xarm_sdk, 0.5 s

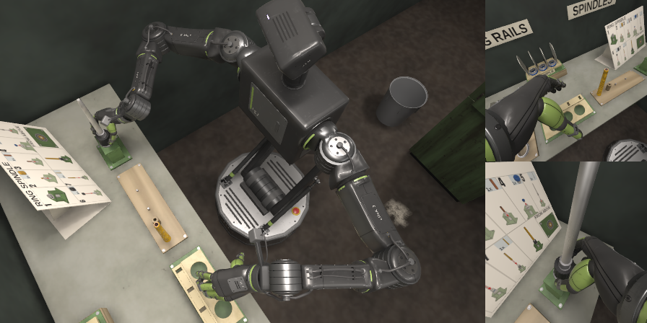R 522 -346 934, 47 11 -87, 25 -97 2, 53, tips 15 13 124, 23 81 126, 6 80 125, -10 41 61, -22 40 55. L 458 268 1090, -8 -43 -90, -98 18 0, 96, tips 15 12 123, 21 -106 124, 4 -106 125, -13 -107 122, -28 -104 102. Base. Camera 513 366 2005, -28 -30 -91, -80 60 5
right.set_servo_cartesian([521.7, -346.2, 934.2, 178.7, -29.1, 15.4])
right.set_gripper_position(465)
right.move_thumb(14.9, 12.8, 124.2)
right.move_index(23.3, 80.7, 125.8)
right.move_middle(5.6, 80.0, 125.5)
right.move_ring(-10.4, 41.2, 60.9)
right.move_little(-22.0, 40.0, 55.0)
left.set_servo_cartesian([457.6, 267.7, 1089.5, 179.9, -26.0, -100.6])
left.set_gripper_position(850)
left.move_thumb(15.1, 12.0, 123.1)
left.move_index(21.1, -105.7, 124.2)
left.move_middle(4.0, -106.2, 125.3)
left.move_ring(-12.5, -106.9, 121.5)
left.move_little(-28.1, -104.4, 102.2)
base.move(0.0, 0.0, 0.0)

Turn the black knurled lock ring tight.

right.set_servo_cartesian([521.6, -348.9, 933.0, 179.1, -29.7, 62.2])
right.set_gripper_position(449)
right.move_thumb(14.6, 14.0, 124.3)
right.move_index(23.4, 79.4, 125.8)
right.move_middle(6.6, 79.4, 125.5)
right.move_ring(-10.4, 40.2, 65.9)
right.move_little(-22.0, 40.0, 58.0)
left.set_servo_cartesian([457.2, 266.4, 1090.0, 180.0, -26.0, -100.6])
base.move(0.0, -0.1, 0.0)
